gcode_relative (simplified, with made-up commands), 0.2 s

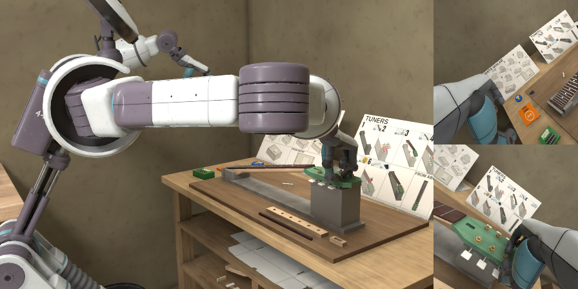R 726 -251 166, 6 -1 -100, 98 20 6, 5, tips 25 40 133, 27 75 136, 9 55 80. L 561 516 351, 1 0 -100, -100 0 -1, 42, tips 22 -16 147, 21 -101 148, 9 -55 93. Base. Camera -19 -1274 566, 33 92 -23, 94 -35 -4

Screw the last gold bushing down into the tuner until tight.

T1 G91 G1 X0.3 Y0.5 Z-0.3 A0.2 B0.3 C12.9 S4.7
T1 M100 (index) -1.0 0.6 -0.5
T1 M100 (middle) 0.0 -0.5 2.5
